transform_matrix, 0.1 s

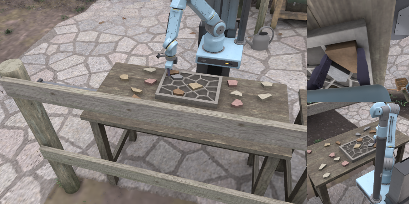R 419 -232 57, 1 1 -100, -100 -3 -1, 52. Base. Camera 1862 172 1184, -68 -26 -69, -30 95 -6
matrix: 0.031 -1.000 0.007 0.419 -0.999 -0.031 0.008 -0.232 -0.008 -0.007 -1.000 0.057; gripper: 0.052
base: 0.000 0.000 0.000

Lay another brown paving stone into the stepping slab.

matrix: 0.030 -1.000 0.007 0.419 -1.000 -0.030 0.009 -0.232 -0.009 -0.008 -1.000 0.057; gripper: 0.067
